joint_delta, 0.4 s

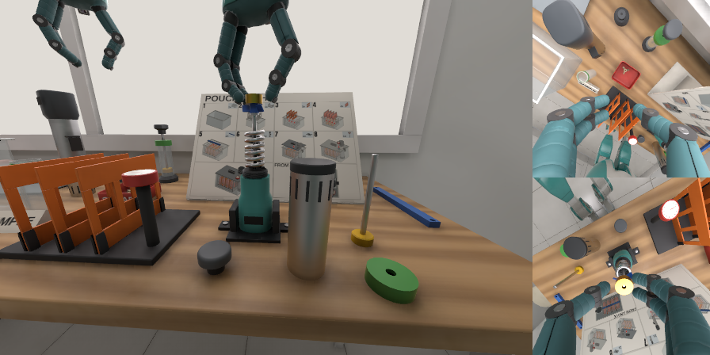R joints 124 50 -67 99 -73 101 -155, 463 -50 219, 0 0 -100, 59 81 -1, 29, tips 0 -24 145, 12 23 146, -12 23 147. L joints 139 50 -98 38 -65 105 -51, 641 257 302, 0 -1 -100, 38 -93 1, 32, tips 0 25 146, 12 -24 147, -12 -24 146. Torso joints 392. Base. Camera 189 -16 166, 95 -17 -26, -17 -98 0

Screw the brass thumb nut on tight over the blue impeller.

R502501499502499499510492t500504500i500497500m500495500 L500500500499500500500501t500500499i500499500m500500500 B500500500
